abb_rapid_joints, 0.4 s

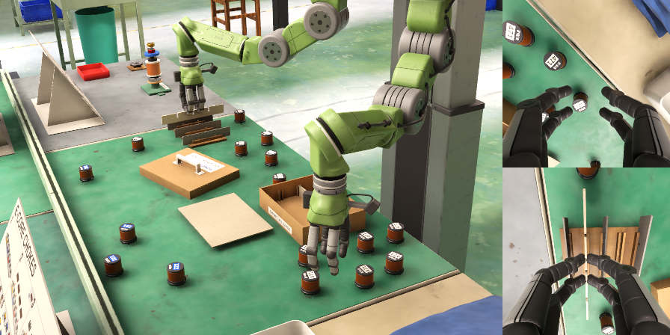R joints 52 3 42 56 136 126 -7, 370 -560 76, 0 -1 -100, -1 100 -1, 0, tips 18 -7 146, 18 7 146, -18 7 146, -18 -7 146. L joints 30 -5 49 63 130 135 -37, 456 411 98, 0 0 -100, 73 68 0, 43, tips 18 30 147, 18 -29 146, -18 -29 146, -18 29 146. Torso joints 777. Base. Camera 999 1290 779, -37 -83 -43, -90 43 -5
T_ROB_R: MoveAbsJ [51.5,3.2,42.3,56.0,135.6,126.0,-6.6], vmax, fine, tool0;
T_ROB_R: g_MoveTo 0.0;
T_ROB_R: Set_thumb [18.4,-6.7,145.7];
T_ROB_R: Set_index [18.4,6.8,145.9];
T_ROB_R: Set_middle [-18.4,6.7,145.9];
T_ROB_R: Set_ring [-18.4,-6.9,146.0];
T_ROB_L: MoveAbsJ [29.8,-5.2,48.9,62.5,129.9,134.7,-36.7], vmax, fine, tool0;
T_ROB_L: g_MoveTo 43.2;
T_ROB_L: Set_thumb [18.4,29.9,146.6];
T_ROB_L: Set_index [18.4,-29.3,146.4];
T_ROB_L: Set_middle [-18.4,-29.3,146.4];
T_ROB_L: Set_ring [-18.4,29.3,146.4];
Set_torso [776.7];
Set_base [0.0,0.0,0.0];

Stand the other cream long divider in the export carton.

T_ROB_R: MoveAbsJ [41.0,-12.4,54.0,65.7,128.4,136.8,-14.1], vmax, fine, tool0;
T_ROB_R: g_MoveTo 0.2;
T_ROB_R: Set_thumb [18.4,5.0,140.4];
T_ROB_R: Set_index [18.4,-11.1,136.7];
T_ROB_R: Set_middle [-18.4,-11.2,136.8];
T_ROB_R: Set_ring [-18.4,11.0,136.8];
T_ROB_L: g_MoveTo 43.4;
T_ROB_L: Set_thumb [18.4,29.7,146.6];
T_ROB_L: Set_index [18.4,-29.1,146.5];
T_ROB_L: Set_middle [-18.4,-29.1,146.5];
T_ROB_L: Set_ring [-18.4,29.1,146.5];
